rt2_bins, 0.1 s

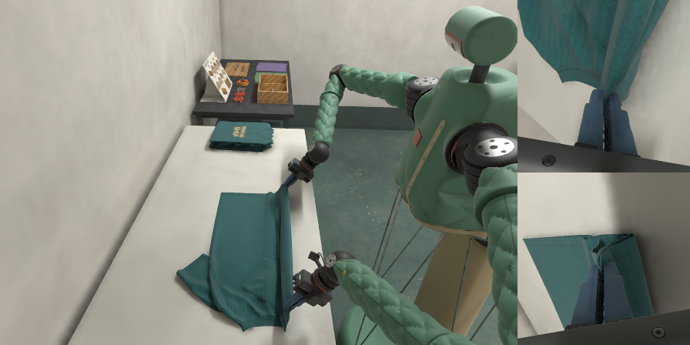R 555 -288 72, 60 -1 -80, -80 0 -60, 4. L 551 334 72, 60 0 -80, -80 0 -60, 4. Base. Camera 617 982 936, 4 -84 -54, -100 -6 1

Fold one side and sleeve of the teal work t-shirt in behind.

0 128 128 128 128 128 128 251 128 128 128 128 128 128 255 128 128 128
